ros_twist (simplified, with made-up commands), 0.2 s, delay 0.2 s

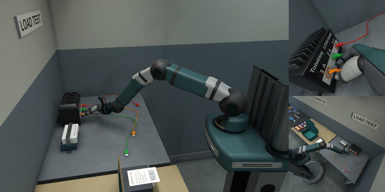R 788 -330 56, 91 21 -36, 14 -97 -21, 0, tips 10 37 124, 16 57 126, 7 45 63. Base. Camera 425 793 705, 0 -90 -43, -100 0 0

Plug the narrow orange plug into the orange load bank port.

twist: {linear: {x: -0.002, y: 0.004, z: -0.026}, angular: {x: 0.00, y: 0.00, z: 0.00}}
gripper: {position: 0.000}
thumb: {thumb_x: 0.000, thumb_y: 0.000, thumb_z: 0.000}
index: {index_x: 0.000, index_y: 0.000, index_z: 0.000}
middle: {middle_x: 0.000, middle_y: 0.000, middle_z: 0.000}
cmd_vel: {linear: {x: 0.000, y: 0.000}, angular: {z: 0.00}}
